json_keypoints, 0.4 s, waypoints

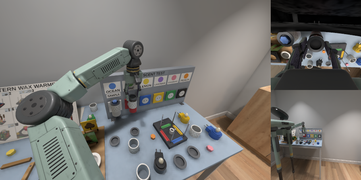R 659 -148 209, 5 1 -100, 2 -100 0, 54. Base. Camera 242 -28 499, 82 -27 -51, -31 -95 0
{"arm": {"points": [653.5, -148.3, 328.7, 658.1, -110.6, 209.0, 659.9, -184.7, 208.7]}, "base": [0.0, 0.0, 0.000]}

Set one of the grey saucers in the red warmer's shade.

{"arm": {"points": [658.5, -148.8, 328.7, 664.7, -112.7, 208.9, 665.2, -184.4, 208.8]}}
